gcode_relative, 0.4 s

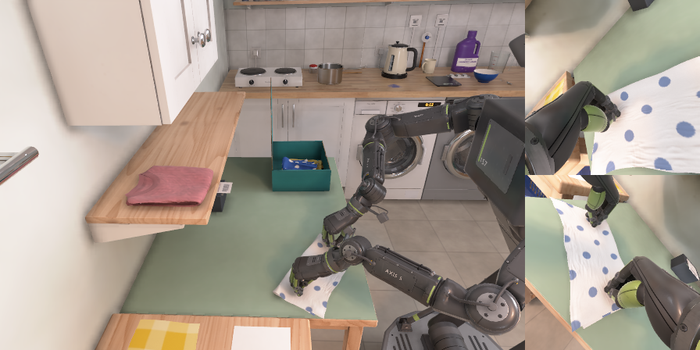R 498 -20 834, 8 2 -100, 95 31 8, 0, tips 13 48 122, 21 49 125, 2 47 124, -13 47 122, -27 49 109. L 608 141 834, 14 -2 -99, -96 24 -14, 0, tips 13 -50 121, 21 -50 125, 2 -48 124, -12 -47 121, -27 -49 109. Base. Camera 667 852 1625, 6 -86 -51, -100 -5 -3

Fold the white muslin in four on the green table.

T1 G91 G1 X-5.2 Y2.8 Z0.0 A0.2 B0.1 C-7.2 S0.0
T2 G91 G1 X15.5 Y-13.9 Z0.9 A-0.2 B0.2 C-7.4 S0.1
